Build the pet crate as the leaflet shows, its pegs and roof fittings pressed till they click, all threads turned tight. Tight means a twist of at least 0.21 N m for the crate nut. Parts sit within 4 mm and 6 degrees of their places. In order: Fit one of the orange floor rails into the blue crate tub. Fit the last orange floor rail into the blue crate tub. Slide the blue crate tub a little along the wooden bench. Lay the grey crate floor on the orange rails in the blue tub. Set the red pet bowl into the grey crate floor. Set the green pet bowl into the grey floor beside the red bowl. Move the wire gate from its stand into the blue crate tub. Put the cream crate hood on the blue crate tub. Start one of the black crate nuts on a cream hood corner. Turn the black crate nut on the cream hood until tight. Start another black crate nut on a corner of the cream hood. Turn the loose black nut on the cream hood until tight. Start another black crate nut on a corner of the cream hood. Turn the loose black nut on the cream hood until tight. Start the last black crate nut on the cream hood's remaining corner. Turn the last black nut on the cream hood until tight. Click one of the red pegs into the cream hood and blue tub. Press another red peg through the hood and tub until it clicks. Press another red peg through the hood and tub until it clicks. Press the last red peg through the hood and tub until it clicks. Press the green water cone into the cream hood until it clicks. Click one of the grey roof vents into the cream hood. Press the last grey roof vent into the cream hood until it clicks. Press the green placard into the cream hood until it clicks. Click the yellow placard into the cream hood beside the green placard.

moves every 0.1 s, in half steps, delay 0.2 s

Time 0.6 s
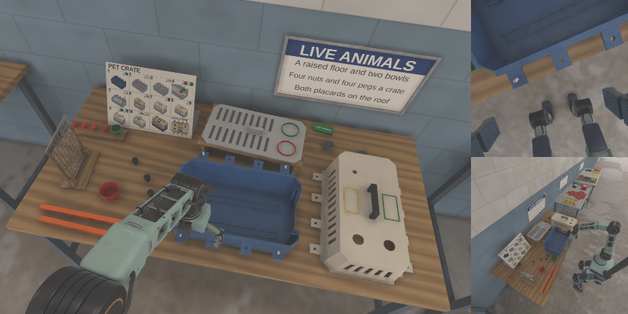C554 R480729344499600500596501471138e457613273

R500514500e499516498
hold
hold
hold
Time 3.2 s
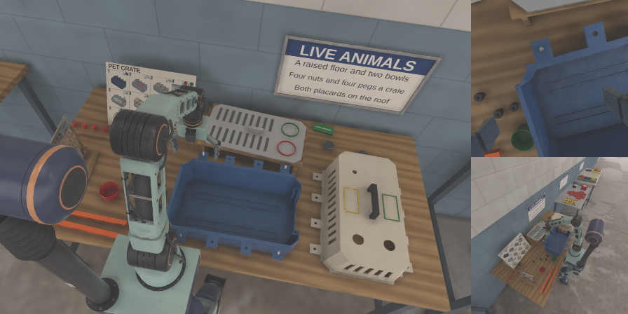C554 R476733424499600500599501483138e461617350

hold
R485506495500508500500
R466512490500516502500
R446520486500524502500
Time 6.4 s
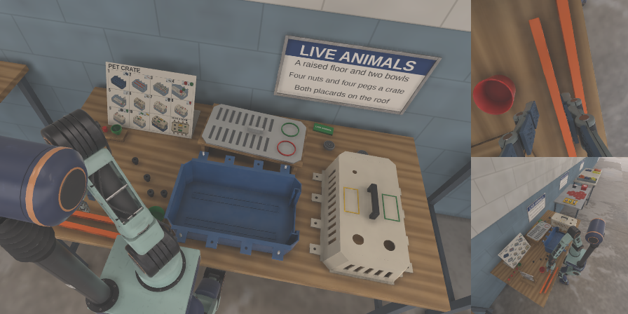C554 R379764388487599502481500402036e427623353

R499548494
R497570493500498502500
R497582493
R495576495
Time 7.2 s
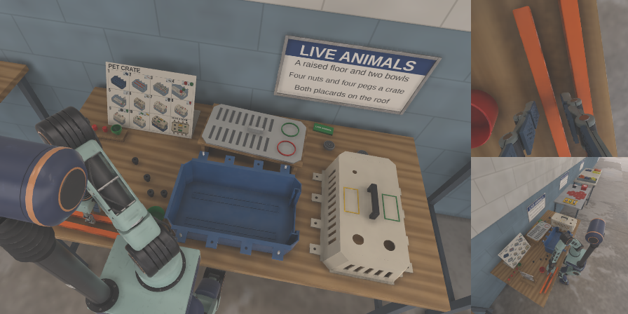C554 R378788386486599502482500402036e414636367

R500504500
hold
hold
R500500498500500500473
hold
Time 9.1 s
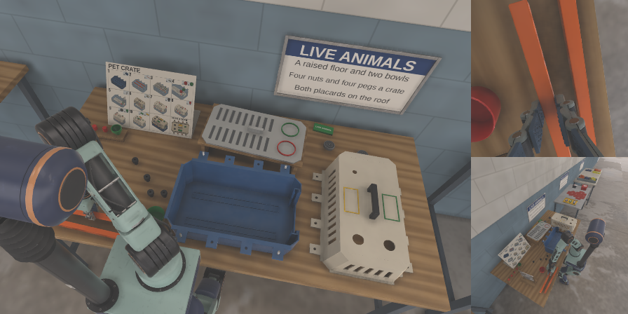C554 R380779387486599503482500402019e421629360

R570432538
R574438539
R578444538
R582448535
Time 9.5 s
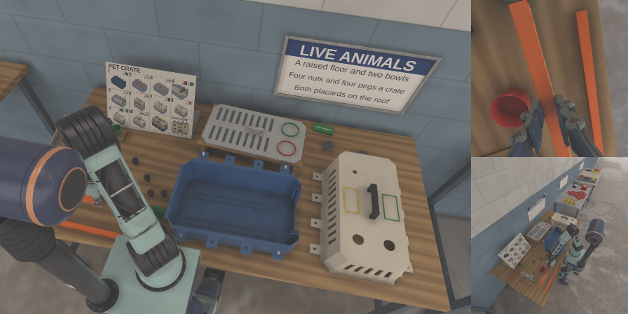C554 R393763394485599503483500402019e438621354

R584452533
R587456532
R591462530
R594466525
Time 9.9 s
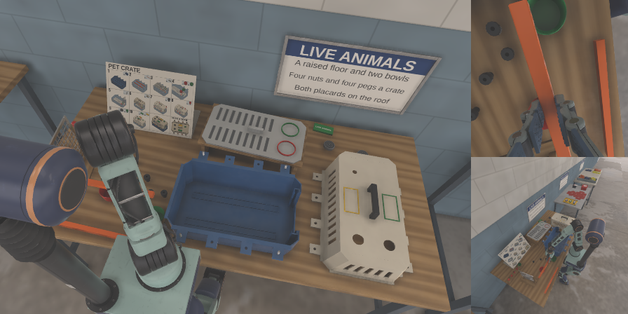C554 R412752402485599503483500402019e448617346

R597472520
R601480516
R604486511
R603490507500498500500
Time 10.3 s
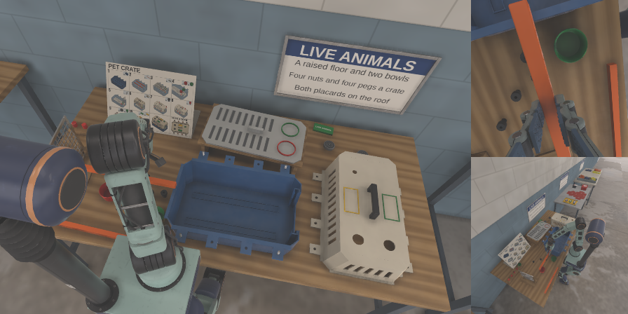C554 R433745407485599503483500402019e454615341

R602494499
R603498495
R604500489
R603502483
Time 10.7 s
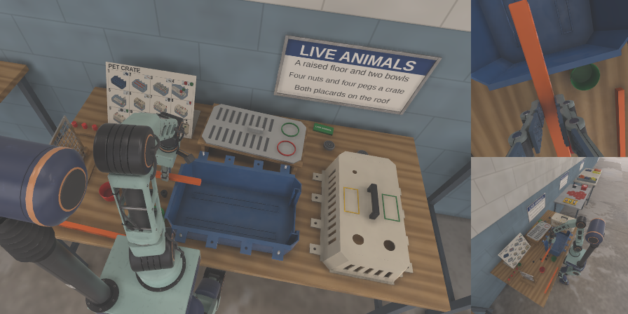C554 R455743408484599503484500401019e458615341

R600502477
R600502471
R597502464
R594500458
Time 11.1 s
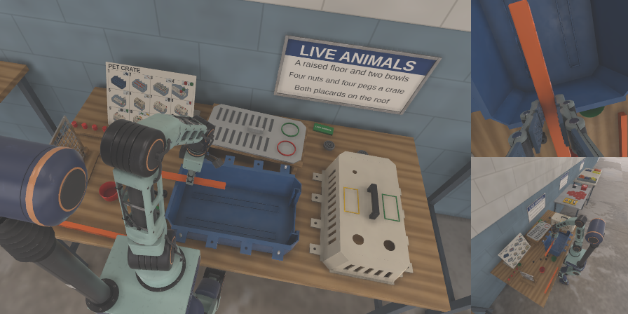C554 R478743404484599503484501401019e462616342

R593500454
R590500449
R589498445
R585496443500498500500
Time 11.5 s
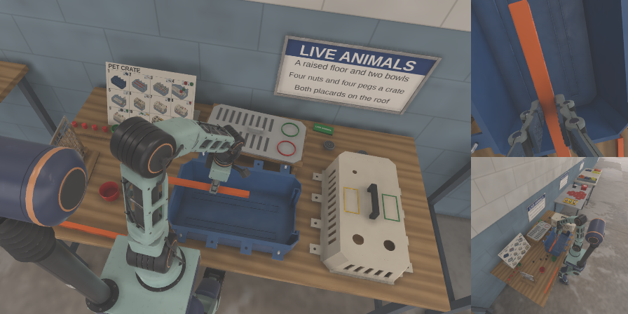C554 R499743394484599503484501401019e466616343

R577498445
R568498451498500498500
R550498464
R530500478
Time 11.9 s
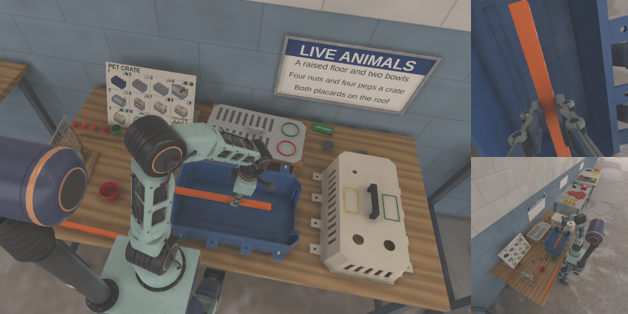C554 R517742382483599504484501401019e471617345

R514500489
hold
hold
hold
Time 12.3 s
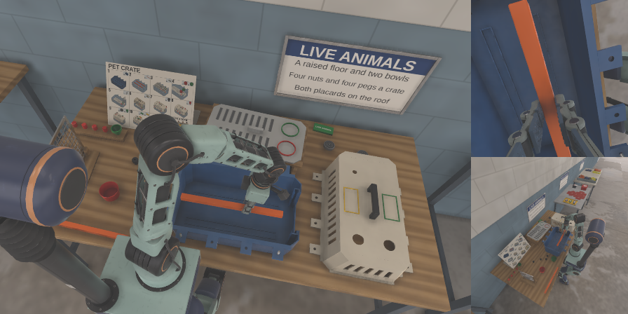C554 R523742378484599503484500401019e473618346

R500518502
R500540502
R502560502
R502570502
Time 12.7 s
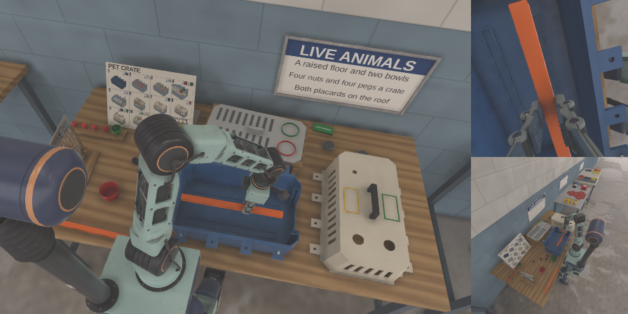C554 R523745378484599503484500401019e475619349

R500578500502500500500
R498576500502500502500
R498576500503500504500
R498576502501500504500
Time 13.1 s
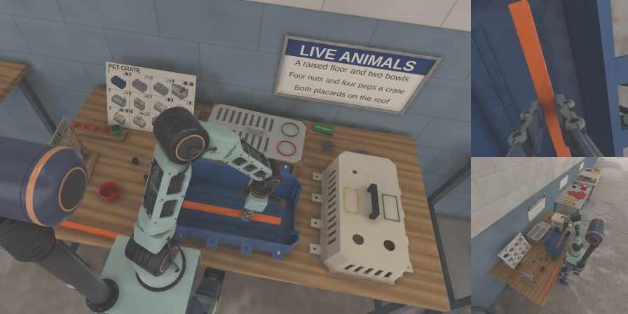C554 R523761378484599503484500401019e483625359

R500572502
R500566502502500502500
R500550500502500502500
R500534500
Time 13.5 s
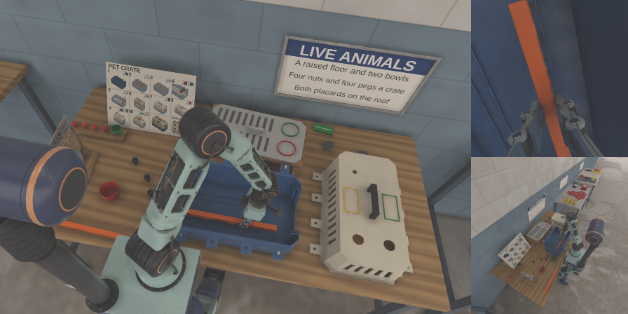C554 R523778378481598503484500401019e495634367

R500526500
R500522500
R504512499
R508504499
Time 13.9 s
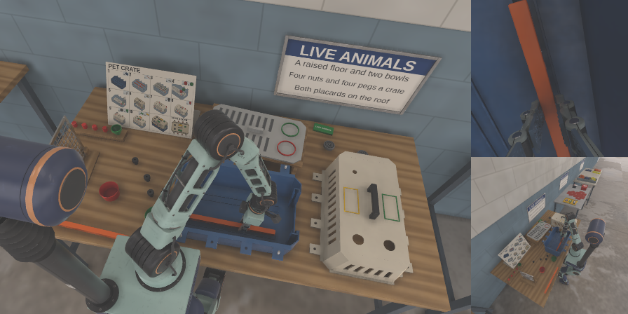C554 R523786378481598504484501401019e500638370

R506506499500500500500
R500510500500500498500
R494510501500500498500
R494510501500500500500
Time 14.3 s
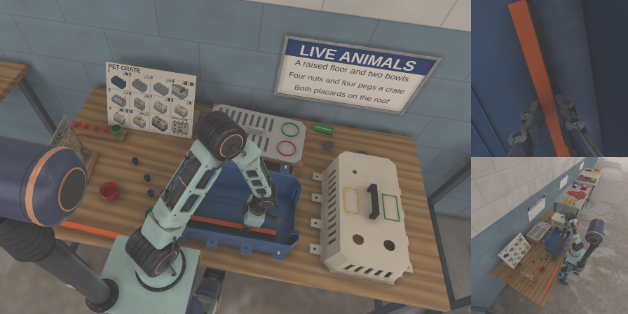C554 R524787378484599503484501401019e500638370

R496510501
hold
hold
R494498501499500504500
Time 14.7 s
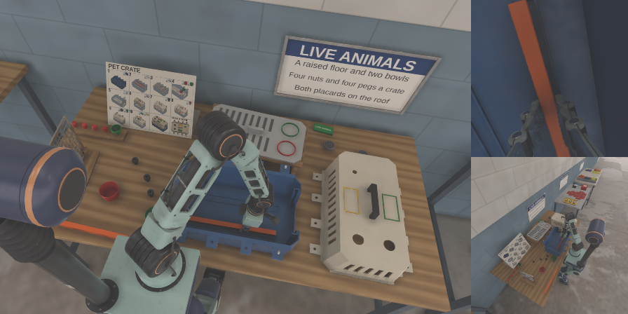C554 R524788378485599504484501401019e500638370

R490486500499500506500
R490476500500500508500
R494472499501500506500
R498482500
hold
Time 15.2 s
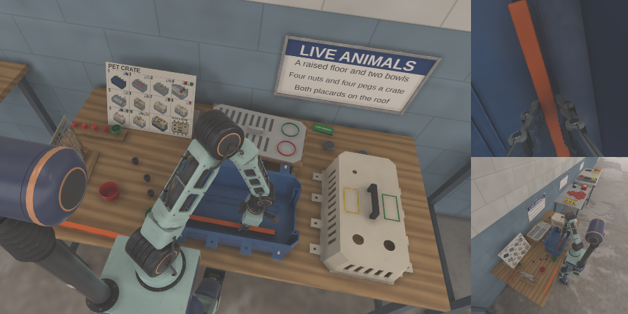C554 R522784378481598504484501401019e497636368

hold
R520502498500500502500
R542502494501500504500
R563502488501500506500
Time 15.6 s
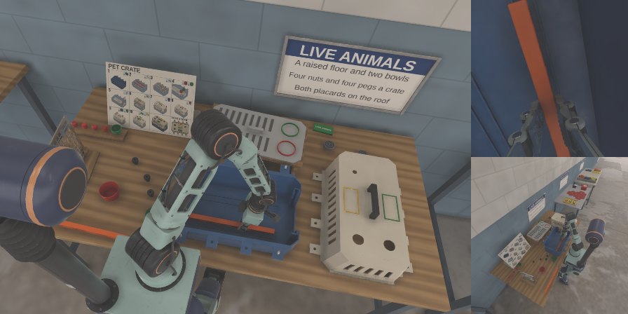C554 R522783378480598504484501401019e498636368

R575502486501500504500
R581502485501502504500
R581502487503502506500
R579502487503500506500
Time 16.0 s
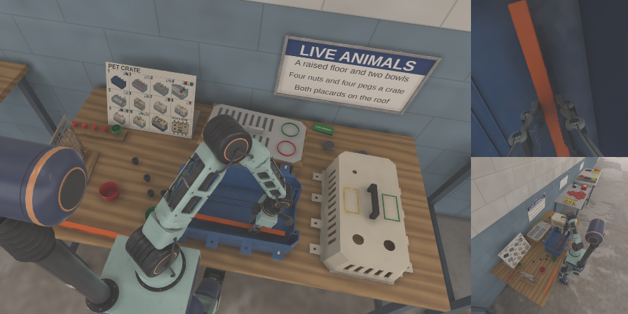C554 R537783376477597504484501401019e507642368

R585504484500502502500
R565508488
R545510492500502498500
R524516496
